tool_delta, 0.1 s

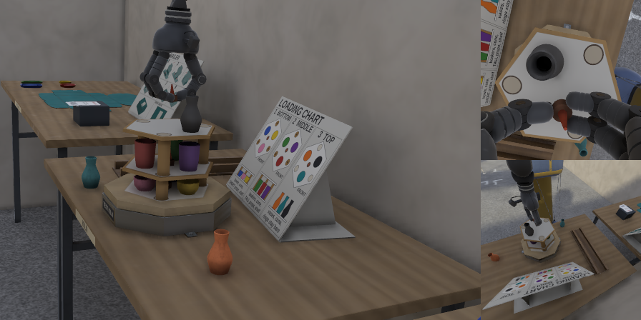R -144 226 1399, -2 100 -2, -84 -3 -54, 12, tips 0 -20 158, 15 15 160, -15 16 161. Base. Camera 507, 2 25 97, 100 -7 0

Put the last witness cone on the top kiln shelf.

R497498538501499500488t500506498i500495497m500492496 B500500500
